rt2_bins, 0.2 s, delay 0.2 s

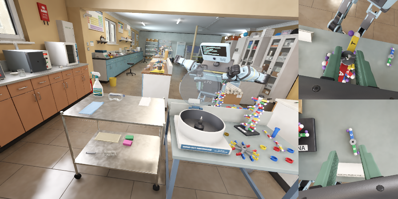R 469 -78 217, 29 24 -93, 63 -78 -1, 36. L 412 132 311, -61 -28 -74, -42 91 0, 23. Base. Camera 1896 136 618, -79 -47 -40, -54 84 6

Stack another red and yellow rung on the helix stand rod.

0 128 128 128 128 128 128 171 128 128 111 128 128 128 255 128 128 128
